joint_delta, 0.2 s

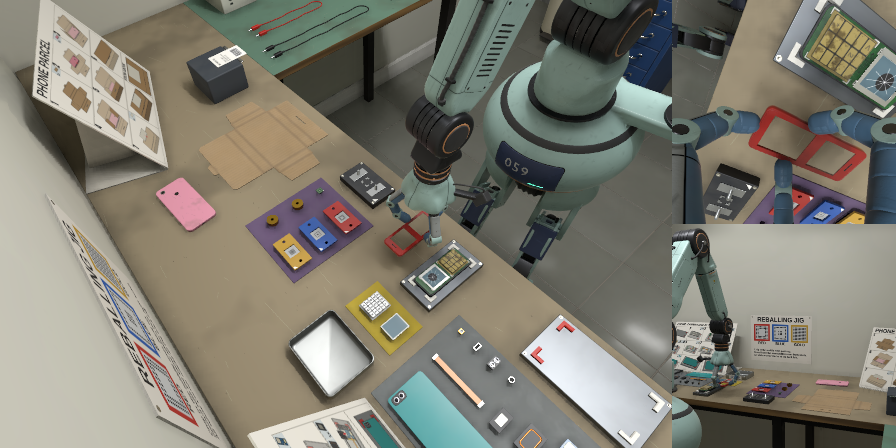R joints 12 24 127 5 22 -6, 357 -79 867, -1 1 -100, 98 -19 -1, 49, tips 0 -32 138, 29 16 136, -28 16 136. Torso joints 280. Base. Camera 801 138 1548, -41 -42 -81, -65 76 -6

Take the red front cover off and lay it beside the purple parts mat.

R534529499508474458486t500506498i491496497m509496497
